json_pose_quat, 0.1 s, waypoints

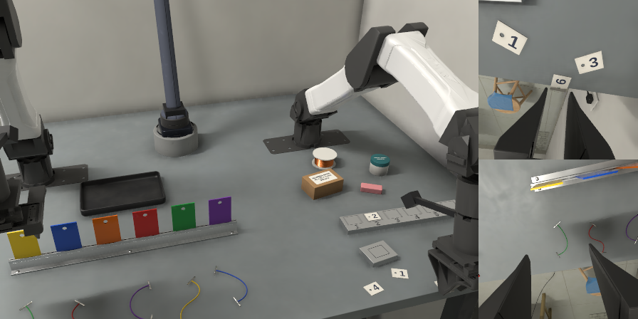R 397 -296 128, 7 1 -100, -2 100 1, 75. L 556 334 14, 25 1 -97, 2 100 2, 28. Camera 985 -131 582, -81 23 -53, 27 96 1
{"right": {"position": [0.397, -0.296, 0.128], "rotation": [0.033, -0.010, 0.999, 0.005], "gripper": 0.075}, "left": {"position": [0.556, 0.334, 0.014], "rotation": [0.128, 0.012, 0.992, 0.007], "gripper": 0.028}}

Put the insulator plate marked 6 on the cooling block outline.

{"right": {"rotation": [0.032, -0.010, 0.999, 0.005]}, "left": {"position": [0.558, 0.334, 0.012], "rotation": [0.127, 0.013, 0.992, 0.007]}}
